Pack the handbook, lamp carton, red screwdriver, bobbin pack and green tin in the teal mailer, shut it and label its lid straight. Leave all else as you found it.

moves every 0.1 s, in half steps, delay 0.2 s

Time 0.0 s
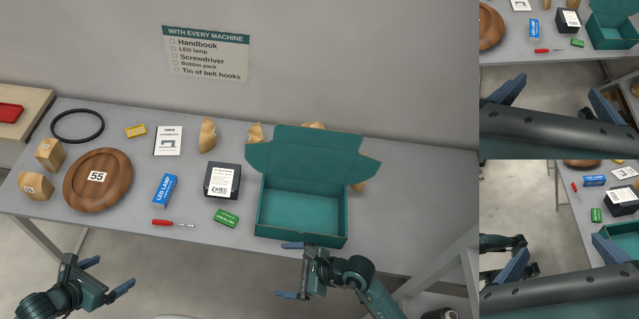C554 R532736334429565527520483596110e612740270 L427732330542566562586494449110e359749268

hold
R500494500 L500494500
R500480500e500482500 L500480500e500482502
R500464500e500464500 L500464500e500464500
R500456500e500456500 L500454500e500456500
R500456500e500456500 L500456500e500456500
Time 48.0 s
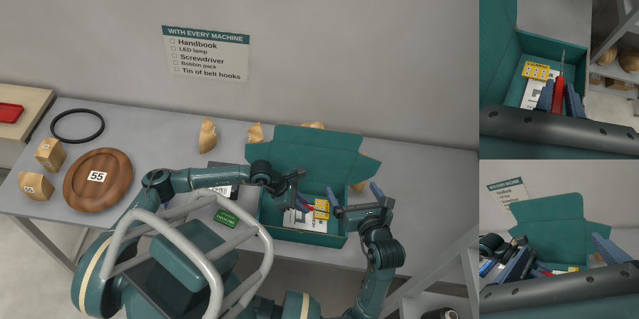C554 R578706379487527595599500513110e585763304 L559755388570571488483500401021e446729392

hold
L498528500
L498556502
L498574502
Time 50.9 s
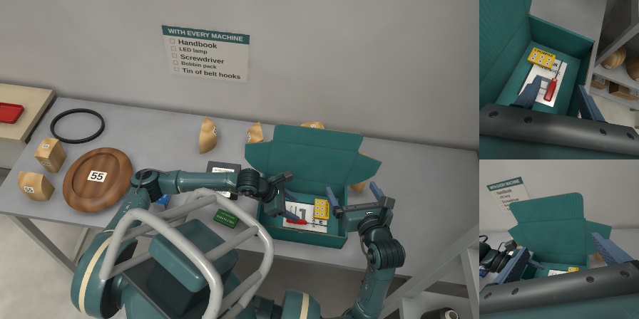C554 R578706379487527595599500513110e585763304 L548756387570571502502500400066e435731393

L433506494498462502500
L431512494498462502500
L429516495498462502500
L429518495500462502500
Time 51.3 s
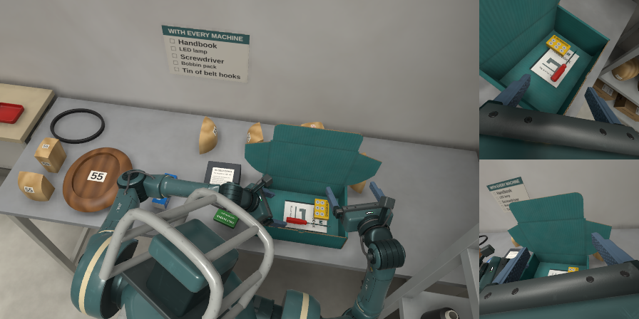C554 R578706379487527595599500513110e585763304 L534755386567571521531500405102e426733393

L427520493500462504500
L425520491498462504500
L423520487498462502500
L423520489500462502500
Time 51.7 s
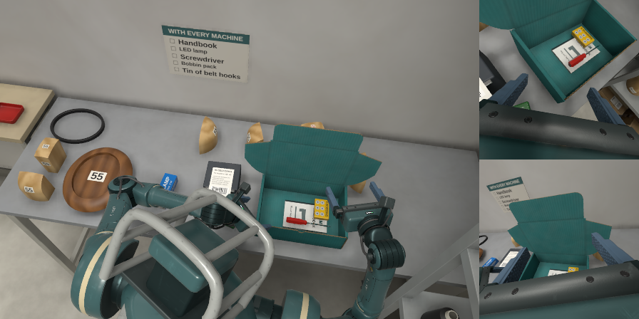C554 R578706379487527595599500513110e585763304 L518759385558572539556500417106e419737391

L424524497500462502500
L424530509500464504500e465500492
L435542524498466504500e464486498
L450550535500472502500e463496490
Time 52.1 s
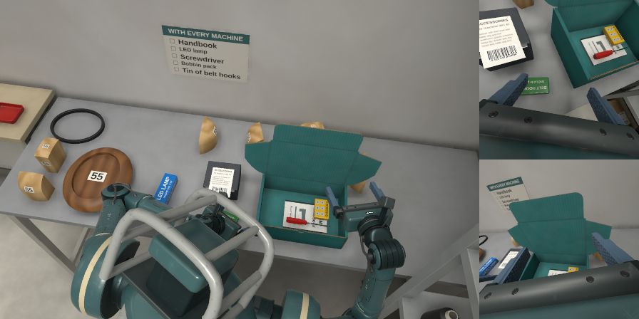C554 R578706379487527595599500513110e585763304 L501763383544572553578499437106e412743387

L478552535500484500500e473504490
L502544530500494500500e492494501
L507524520e502490506
L504508506
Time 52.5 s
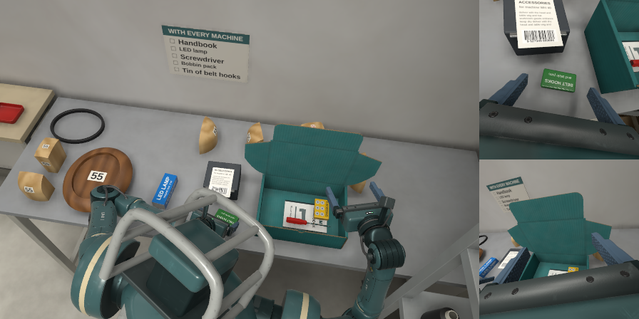C554 R578706379487527595599500513110e585763304 L491774390532573561589500454106e405741386

hold
hold
hold
hold
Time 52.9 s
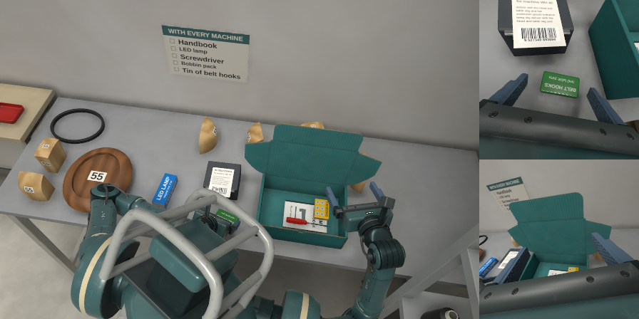C554 R578706379487527595599500513110e585763304 L492776391531573561589500454106e405740386

L509512507500498500491e510490507
L517526515e519484513
L517528517500498500500e517482515
L511526511e515482513
L507522510e511480511
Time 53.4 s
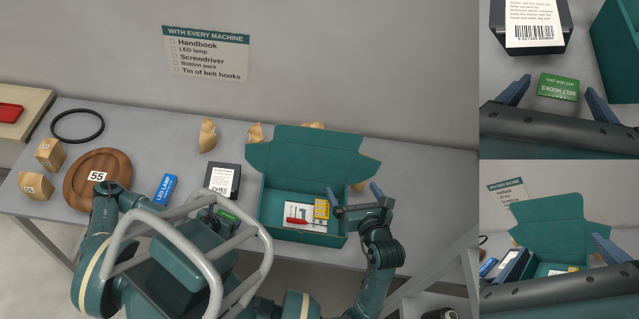C554 R578706379487527595599500513110e585763304 L495780393531573561589500455097e407739388

L505520508e509482509
L502512504e504490506
Le502496502
hold
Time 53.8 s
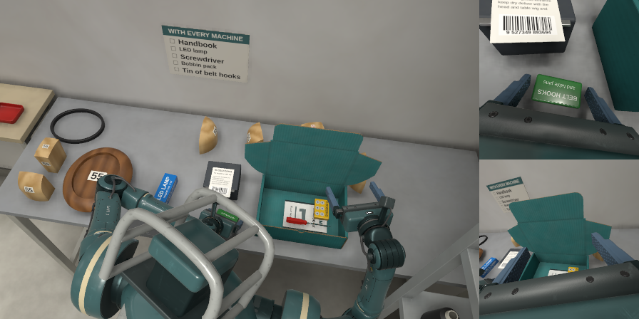C554 R578706379487527595599500513110e585763304 L496784396530573561590500455097e410735390

hold
L500500500500500500480
hold
hold
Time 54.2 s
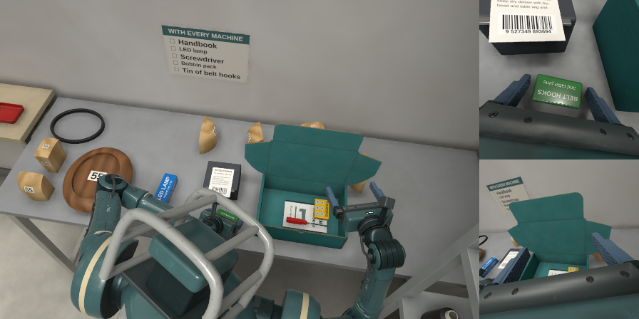C554 R578706379487527595599500513110e585763304 L496784396530573561590500455093e410734391

hold
hold
hold
L500470498
L502440496500502500500
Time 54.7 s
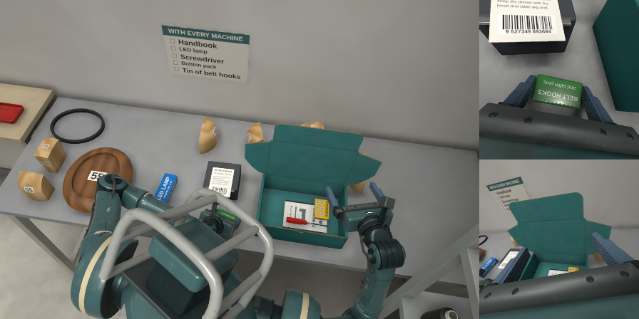C554 R578706379487527595599500513110e585763304 L496784396530573561590500455080e410734391

L503418488500506500500
L504410476500514500500e501452516
L514406465500524500500
L528412464500530500500
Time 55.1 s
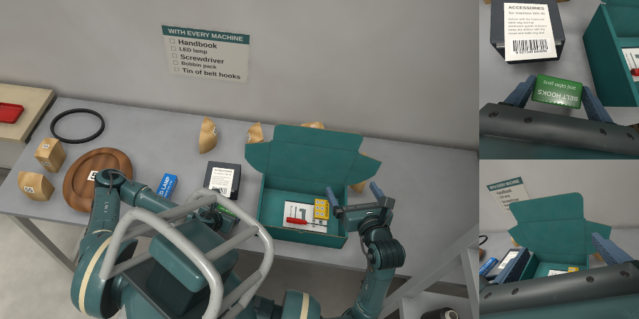C554 R578706379487527595599500513110e585763304 L496771393532573560588500452080e410730392

L551434481500534498500
L574458501500538498500
L589480518500538500500
L596492528500538500500e539484508
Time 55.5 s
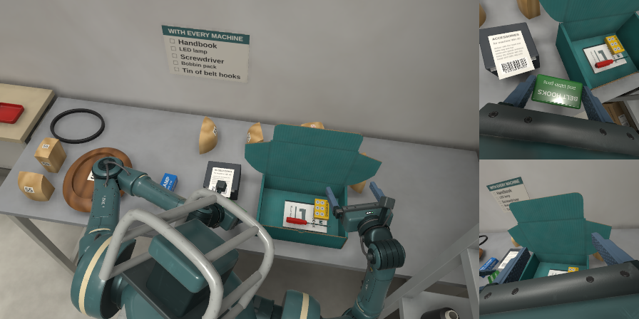C554 R578706379487527595599500513110e585763304 L504755388546573551574500433080e412720395

L600500530500538498500e539486508
L602502529500540498500
L602502525500540498500
L602502521500538498500
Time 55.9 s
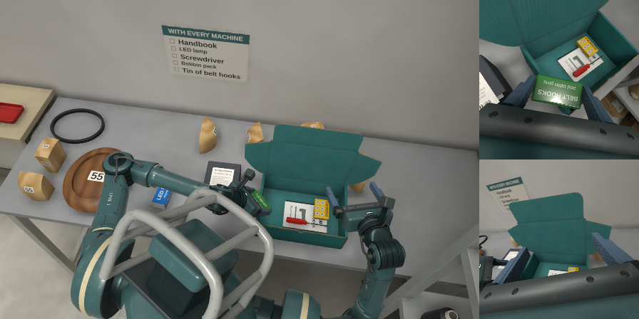C554 R578706379487527595599500513110e585763304 L525753393558573536552500415080e420716397

L601504515500538498500
L601504511500538498500
L599504510500538498500
L597504510502538498500
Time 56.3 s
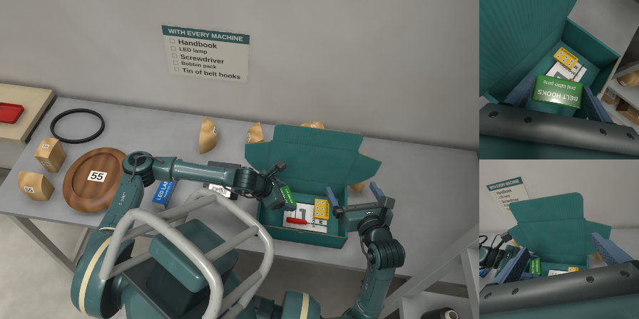C554 R578706379487527595599500513110e585763304 L547754397566574517525500403080e434715397

L595506514502538498500
L591506514500536498500
L575508511500530500500
L555508508502522500500
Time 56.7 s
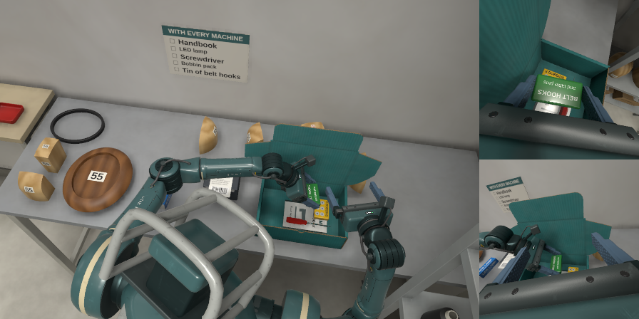C554 R578706379487527595599500513110e585763304 L568754399568573497496500400080e453716393

L530506506502512500500
hold
hold
hold
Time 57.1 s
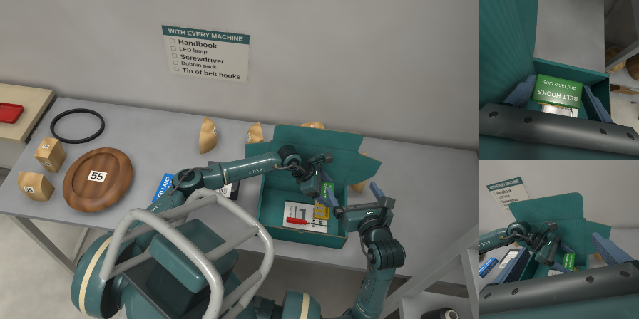C554 R578706379487527595599500513110e585763304 L579755401567573488482500402080e470717384

hold
hold
L500502498
hold
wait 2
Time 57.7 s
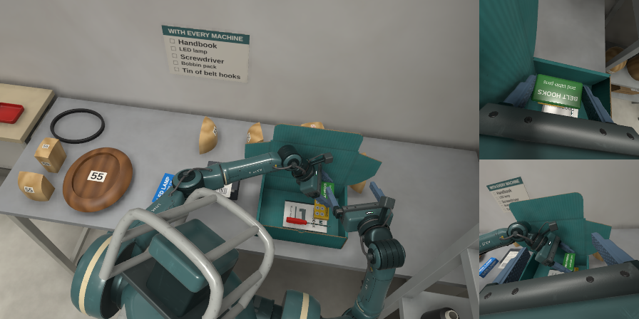C554 R578706379487527595599500513110e585763304 L579755401567573488482500402080e470717384

L500534502
L500568502
L500586500500498500500
L500582502
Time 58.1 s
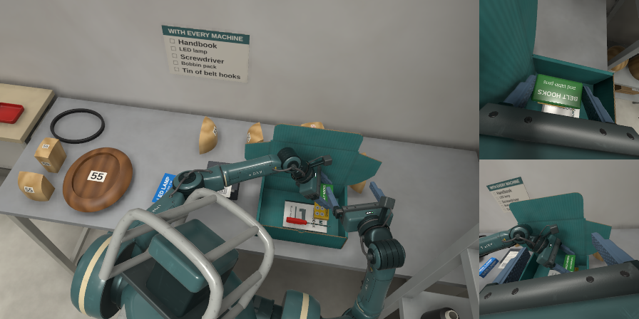C554 R578706379487527595599500513110e585763304 L579761401567573488482500402080e470719384

L500564500
L500540500
L498518500
hold
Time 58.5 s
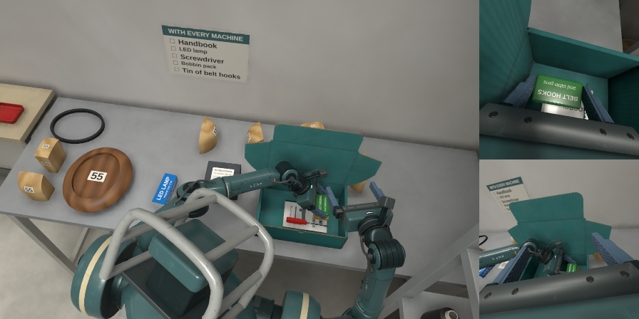C554 R578706379487527595599500513110e585763304 L579777401567573488483500401080e472728380

L500500500
hold
L500500500500500500508
hold
hold
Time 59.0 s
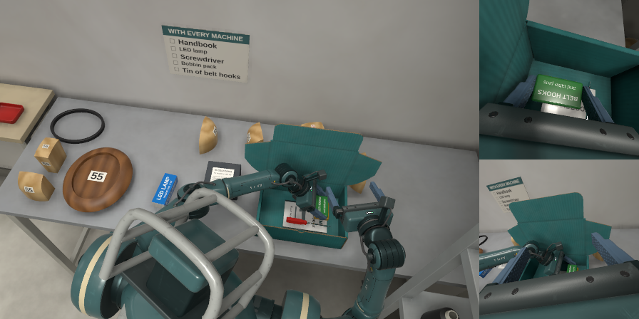C554 R578706379487527595599500513110e585763304 L579777401567573489483500401080e472728380

hold
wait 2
L500468500
L500434500
L490416501500496500500
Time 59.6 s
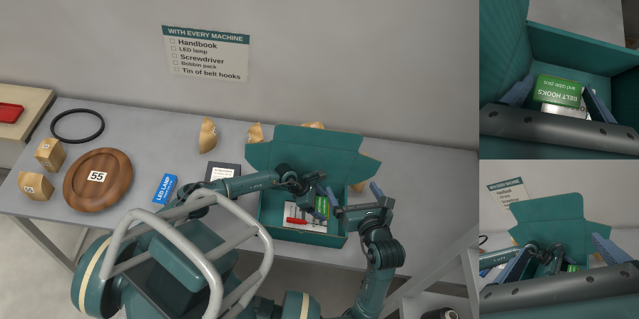C554 R578706379487527595599500513110e585763304 L579777401567573489483500401088e472728380

L474420498500492500500
L446442498500484500500
L420468497498478500500
L404484496498472500500
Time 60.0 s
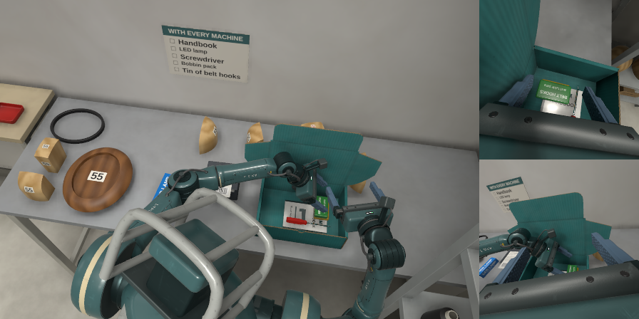C554 R578706379487527595599500513110e585763304 L572759401568573494490501400088e461719389

L400490497498470500500
L398492499500470500500
L394496505500468502500
L394500509498468502500
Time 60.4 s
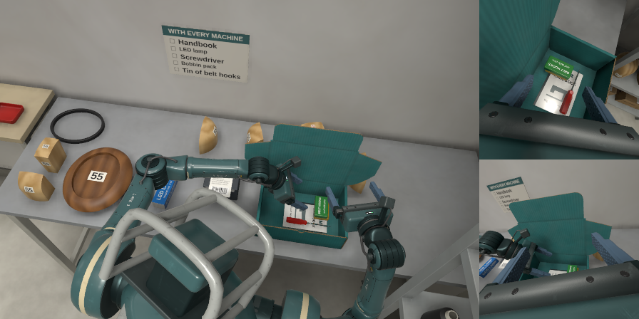C554 R578706379487527595599500513110e585763304 L553757400568573507509500400088e443716396

L395504513498468500500
L393506517500466500500
L393508519500466502500
L393510517498468502500
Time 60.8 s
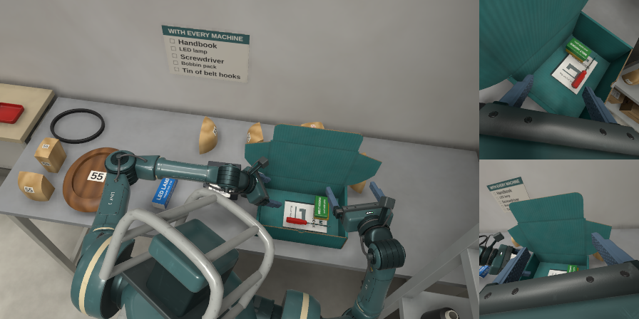C554 R578706379487527595599500513110e585763304 L530756402565573523533500406088e422715397

L393512517498468502500e418500477
L393512517500468502500e416500471
L393514517500468502500e416504465
L391516517500468502500e421500461
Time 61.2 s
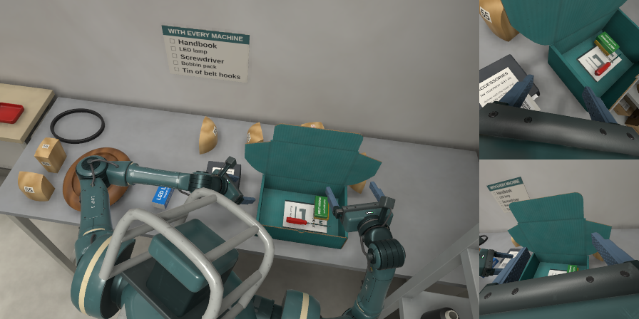C554 R578706379487527595599500513110e585763304 L504758406556573540558500418088e398716392

L393516515500470502500
L393514513500470500500
L393514513500468500500
L393514513500468502500
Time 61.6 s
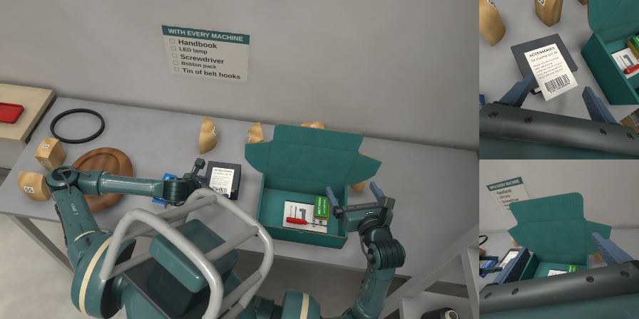C554 R578706379487527595599500513110e585763304 L483761409547573550573500432088e384716385

L392514511500468502500
L390512509500468502500
L390512509500468500500
L399516515500470500500
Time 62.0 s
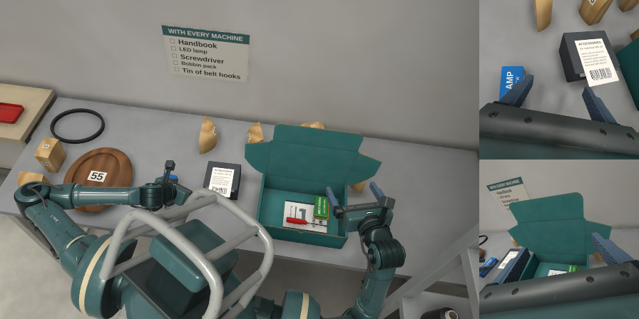C554 R578706379487527595599500513110e585763304 L460764412533573560588500452088e369715371

L413524522500472502500
L446530530500482502500
L484532533500492500500
L502522524e511502519
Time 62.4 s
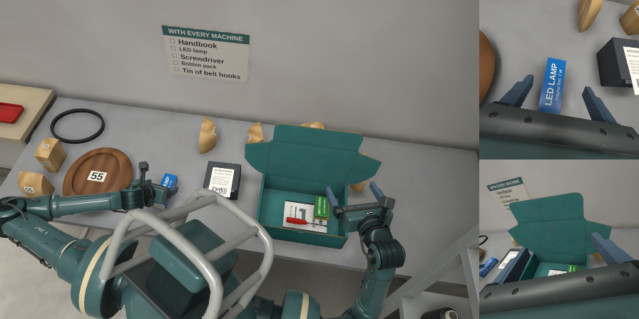C554 R578706379487527595599500513110e585763304 L439769417519573566596500472088e359712357

L505508510e507498512
hold
hold
hold
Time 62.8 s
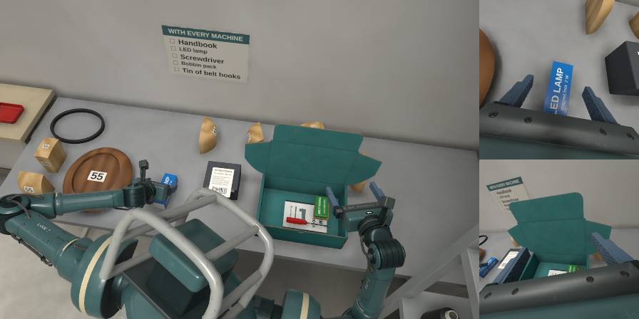C554 R578706379487527595599500513110e585763304 L439771420518573566596500473088e360712359

hold
hold
hold
L500498500
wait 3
L507518508500500500471
L511534517
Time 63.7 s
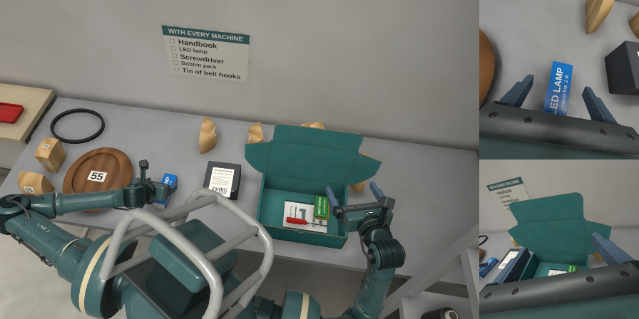C554 R578706379487527595599500513110e585763304 L439771420518573566596500473088e360712359

L511536515
L505530510
L502528506
L500524506
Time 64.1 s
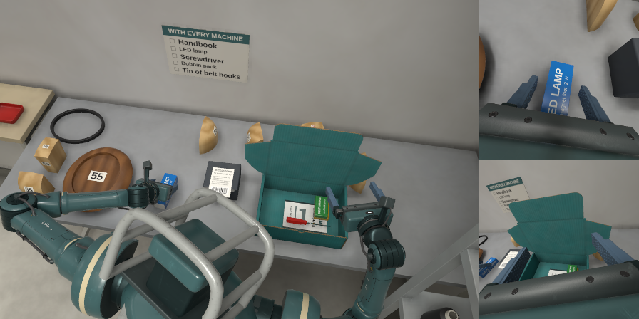C554 R578706379487527595599500513110e585763304 L441777422518573566596500473069e362715363

L500516504
hold
hold
hold
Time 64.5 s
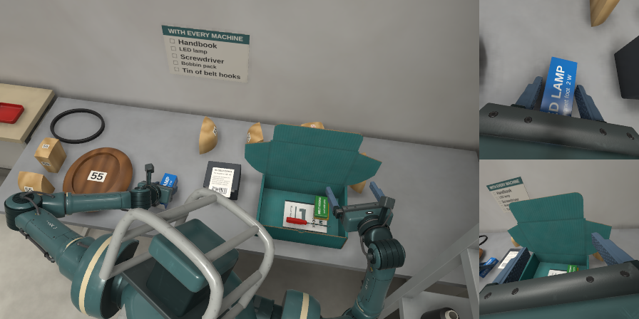C554 R578706379487527595599500513110e585763304 L441782423518573566596500473059e364717364

L500500500500500500497
hold
hold
L500500500500500500497
hold
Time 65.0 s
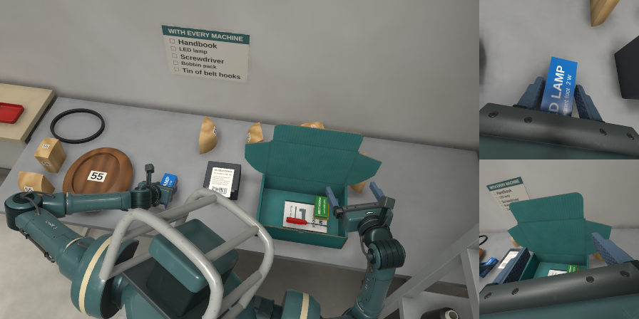C554 R578706379487527595599500513110e585763304 L441782423518573566596500473056e364717364

L500500500500500500497
hold
L500500500500500500497
hold
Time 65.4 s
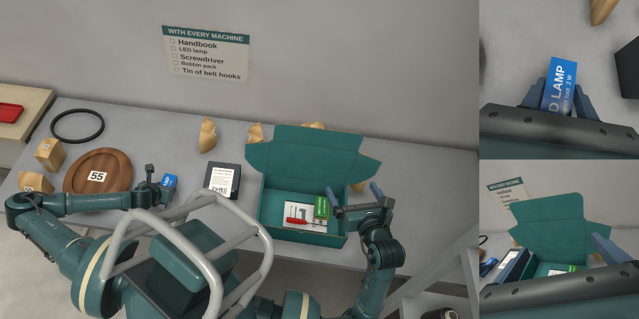C554 R578706379487527595599500513110e585763304 L442782423519573566596500473050e364717364

L500500500500500500497
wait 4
L502472500
L506444500500502500500
L522428497500508500500
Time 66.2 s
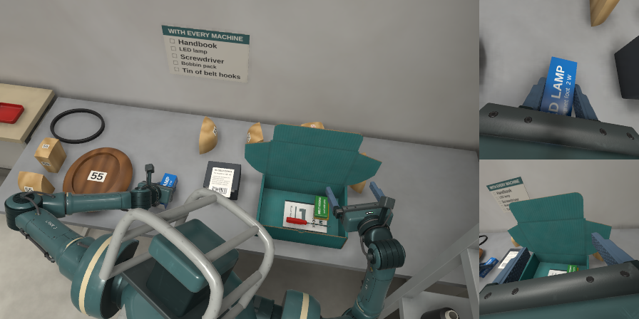C554 R578706379487527595599500513110e585763304 L442782423518573566596500473046e364717364

L540424491500514500500
L561424486500522500500
L577430483500530500500e526484534
L589440482500534500500
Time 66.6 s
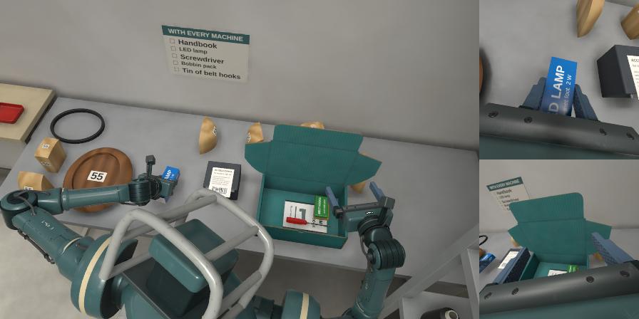C554 R578706379487527595599500513110e585763304 L446768423522573565595500468046e363713364

L595452482498534500500
L597466482498534500500
L601478483500536500500
L603488483500536500500e560500552
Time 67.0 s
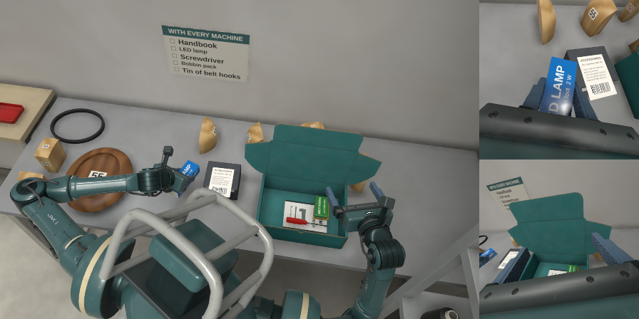C554 R578706379487527595599500513110e585763304 L464755419536574557584500446046e370711373

L603498483500536500500e565498550
L603500481500536500500e569502546
L601500479500536500500e573502541
L601498477500536500500e575500537
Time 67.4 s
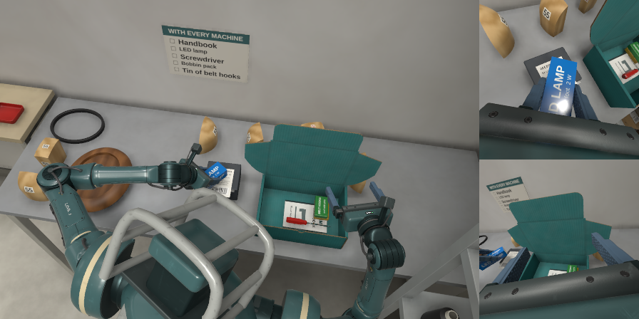C554 R578706379487527595599500513110e585763304 L486752415549574545567501426046e384711385

L602498473500536498500e578498533
L602494471500536498500e582498529
L600494469500536500500
L598494470500536500500
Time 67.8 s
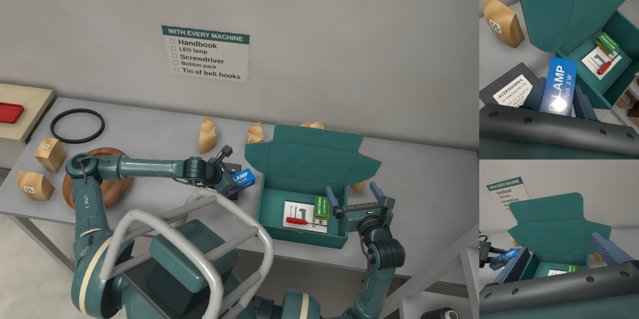C554 R578706379487527595599500513110e585763305 L509752410559575530544501410046e400711393

L598494472498536500500
L595496478498534500500
L591500484500534498500
L584504497500534498500
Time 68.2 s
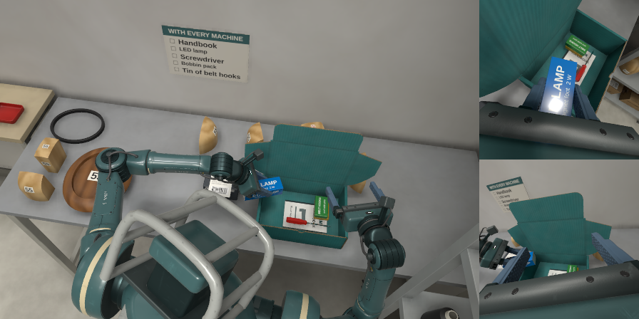C554 R578706379487527595599500513110e586763305 L530751403565575512518500402046e419712398

L575508509500534500500
L557510514502528500500
L539510513502520498500
L519506509
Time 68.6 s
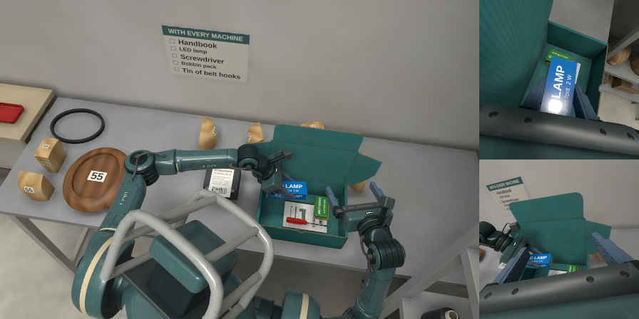C554 R578706379487527595599500513110e586763305 L549752402565576494492499400046e438714397

L504502504500502500500
hold
L500498500
L500502500
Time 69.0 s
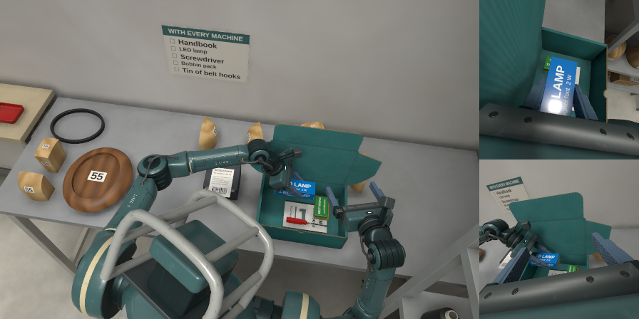C554 R578706379487527595599500513110e586763305 L555753404565575489483500401046e445716395

L498526500
L496554500
L496574500500498500500
L496580502
L496576500
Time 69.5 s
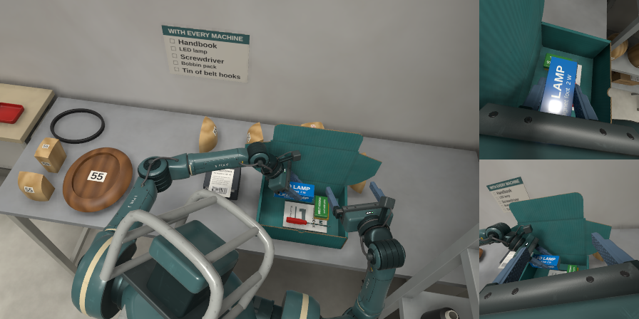C554 R578706379487527595599500513110e586763305 L554759404565575488483500401046e444719395

L496566500
L498548500
L500530500
L500514500
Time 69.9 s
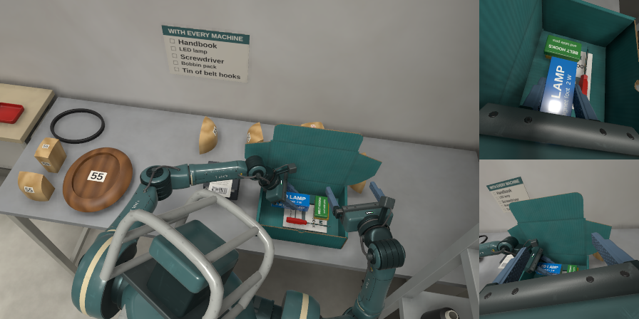C554 R578706379487527595599500513110e586763305 L554775404565575489483500401046e444728393

hold
L498500500500500502500
hold
L500500498
